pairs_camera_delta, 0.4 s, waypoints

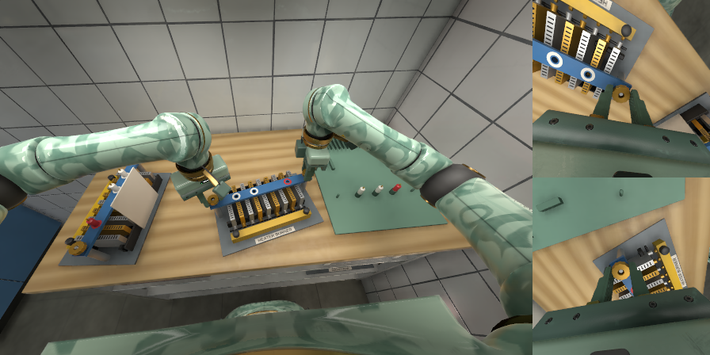R 120 -15 524, -1 61 79, 2 79 -61, 27. L -141 56 468, 0 60 80, -84 43 -32, 29. Base. Camera 517, 0 -61 -79

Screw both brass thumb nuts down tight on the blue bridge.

R: position x=+0 y=+0 z=+0 rotation rx=-0.2 ry=+32.2 rz=+41.9 grip=-27 | L: position x=+0 y=-1 z=+0 rotation rx=+0.0 ry=+31.2 rz=+40.7 grip=-29 | base forward=+0 left=+0 turn_left=+0.0
